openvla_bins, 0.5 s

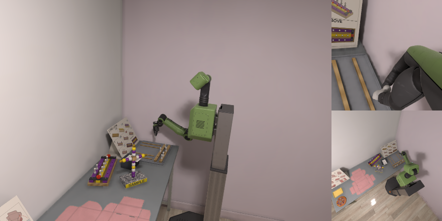R -101 235 1991, -5 96 27, -44 -26 86, 0, tips 15 37 124, 17 57 125, 6 44 67, -10 42 59. Base. Camera 895, 6 -96 -26

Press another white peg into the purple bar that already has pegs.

115 122 135 126 128 129 0 127 126 128 127 130 128 128 128 127 128 128 128 128 128 128
